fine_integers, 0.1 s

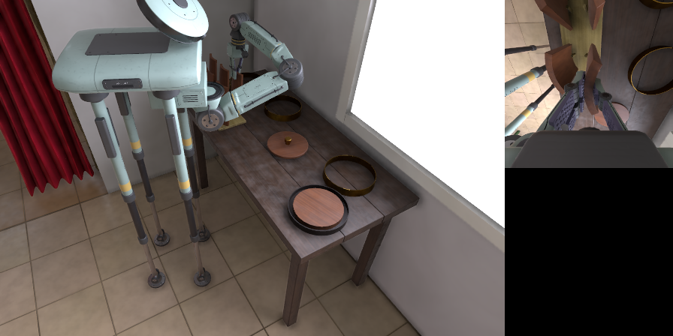R 350 350 257, -9 -4 -99, 91 40 -10, 13. Base. Camera 293 -1200 1103, 7 72 -69, 100 -8 1
35034,35045,25719,-16860,-25816,1320,1280,0,0,0

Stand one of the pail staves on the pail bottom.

37136,32820,28919,-16415,-26119,1335,0,2,1,0
